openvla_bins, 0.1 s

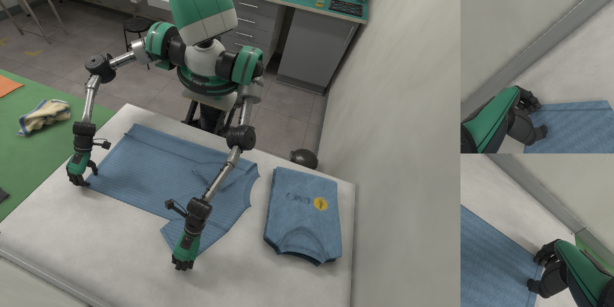R -590 104 908, -8 59 80, -34 74 -58, 35, tips 15 22 125, 21 72 125, 4 72 125, -13 73 121, -28 75 109. L -166 356 767, -9 58 81, 38 -73 57, 36, tips 15 -22 124, 21 -72 125, 4 -72 125, -13 -73 122, -28 -75 109. Base. Camera 856, 7 -58 -81

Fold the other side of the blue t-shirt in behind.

128 127 128 129 128 128 87 128 129 128 128 127 128 128 127 128 128 128 128 128 128 128 128 128 128 127 129 127 63 128 121 126 128 131 127 128 129 127 128 130 128 128 130 128 128 128 128
